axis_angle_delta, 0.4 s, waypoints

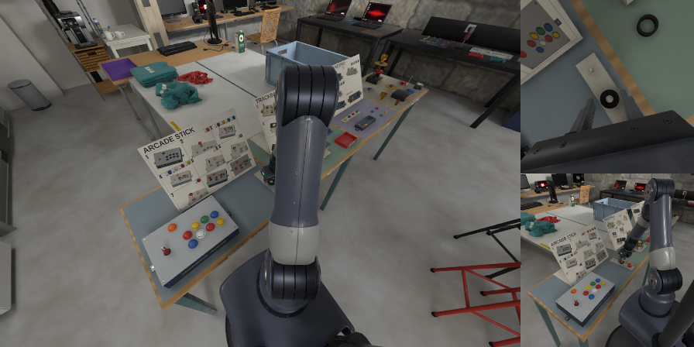R 437 -201 46, 32 -4 -95, -13 -99 0, 47. Camera 7 113 711, 55 -33 -77, -51 -86 0

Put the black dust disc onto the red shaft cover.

position: 0.0 -0.1 -1.7; rotation: 0.28 -0.14 -0.95 0.1
